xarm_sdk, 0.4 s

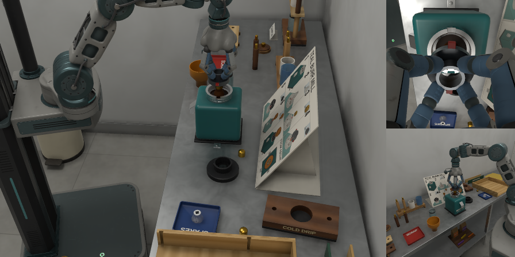R 562 -128 250, 0 0 -100, 48 -87 0, 31, tips 0 -25 156, 25 0 156, 0 25 156, -25 0 157. Base. Camera 287 -1358 1057, 11 76 -64, 98 -18 -3
arm.set_servo_cartesian([561.6, -128.5, 249.7, 180.0, 0.0, 29.0])
arm.set_gripper_position(166)
arm.move_thumb(0.0, -25.3, 155.9)
arm.move_index(25.0, 0.0, 156.5)
arm.move_middle(0.0, 25.1, 156.2)
arm.move_ring(-25.2, 0.0, 156.7)
base.move(0.0, 0.0, 0.0)

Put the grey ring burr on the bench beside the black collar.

arm.set_servo_cartesian([515.7, -202.3, 256.0, 179.9, 0.0, 11.6])
arm.set_gripper_position(87)
arm.move_thumb(0.0, -6.5, 147.0)
arm.move_index(-4.9, 0.0, 139.6)
arm.move_middle(0.0, -3.8, 140.3)
arm.move_ring(6.6, 0.0, 138.8)
base.move(-0.1, 0.0, 0.0)
